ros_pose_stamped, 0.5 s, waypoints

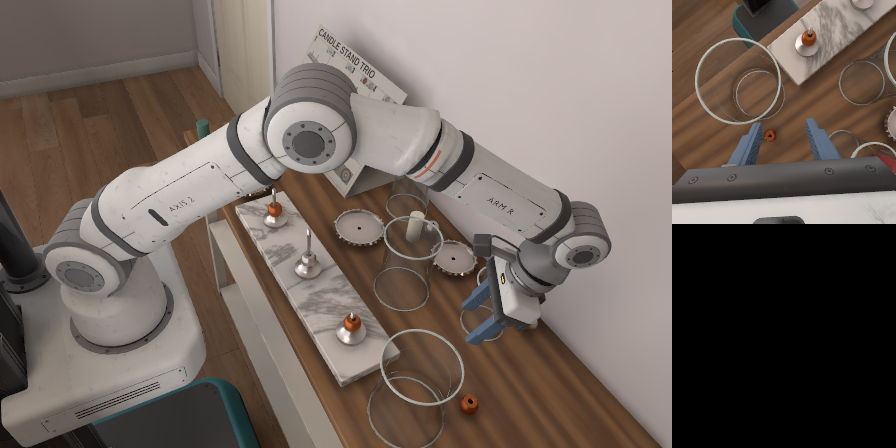R 556 -295 205, -30 20 -93, 53 85 0, 54. Base. Camera 117 -595 865, 36 62 -70, 89 -45 6
pose: {position: {x: 0.5559, y: -0.2950, z: 0.2053}, orientation: {x: -0.272, y: -0.945, z: -0.053, w: 0.176}}
gripper: {position: 0.0543}
base: {forward: 0.0000, left: 0.0000, turn_left: 0.000}

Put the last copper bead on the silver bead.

pose: {position: {x: 0.5645, y: -0.3512, z: 0.1094}, orientation: {x: -0.268, y: -0.928, z: -0.074, w: 0.248}}
